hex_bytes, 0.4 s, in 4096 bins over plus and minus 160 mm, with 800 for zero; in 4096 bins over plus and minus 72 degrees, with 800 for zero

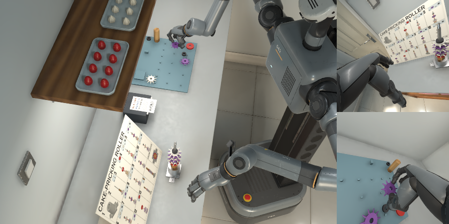R 57 1552 1465, -2 100 0, -62 -1 78, 15, tips 17 24 108, 26 67 109, 6 44 66, -13 42 59. L 151 1388 600, -1 100 -1, 96 1 28, 96, tips 17 13 122, 29 -106 123, 6 -107 125, -18 -107 121. Base. Camera 2437, 1 83 56, 100 -1 0

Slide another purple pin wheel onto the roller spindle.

B9754369D7FF7F4739FDF800800800800800800800800800800800800800800800800800800000800800800800800800800800800800800800800800800
